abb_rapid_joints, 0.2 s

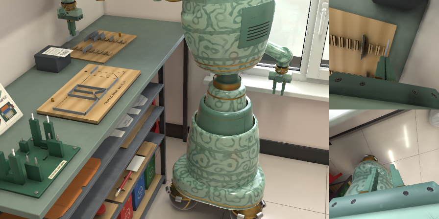R joints 34 -9 142 91 148 79 80, 3 -377 549, 1 1 -100, -87 -50 -1, 30. L joints 92 42 -99 44 124 -92 -30, 605 445 891, 0 0 -100, 86 51 0, 1. Torso joints 313. Base. Camera -1242 1246 1652, 69 -50 -52, -59 -80 -2
T_ROB_R: MoveAbsJ [33.6,-9.5,141.9,91.3,148.1,78.6,80.0], vmax, fine, tool0;
T_ROB_R: g_MoveTo 30.1;
T_ROB_L: MoveAbsJ [91.8,41.6,-99.4,44.0,124.0,-91.9,-29.7], vmax, fine, tool0;
T_ROB_L: g_MoveTo 0.9;
Set_torso [312.9];
Set_base [0.0,0.0,0.0];

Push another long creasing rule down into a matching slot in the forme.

T_ROB_L: MoveAbsJ [96.6,50.0,-99.4,56.1,124.6,-96.5,-24.0], vmax, fine, tool0;
T_ROB_L: g_MoveTo 0.0;
Set_base [-0.1,0.0,0.0];
